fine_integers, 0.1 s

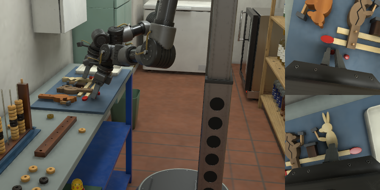R 526 -63 48, 38 1 -92, 2 -100 0, 0. L 418 136 28, 37 1 -93, 2 -100 -1, 15. Base. Camera -49 1615 606, 16 -92 -35, -98 -17 1
52604,-6289,4837,-30728,-280,-6105,0,41847,13590,2833,-30755,-317,-5917,1488,0,0,0

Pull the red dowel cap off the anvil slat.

52779,-6352,3545,-30735,-302,-5995,0,42077,13635,2640,-30756,-314,-5918,3388,3,1,-4
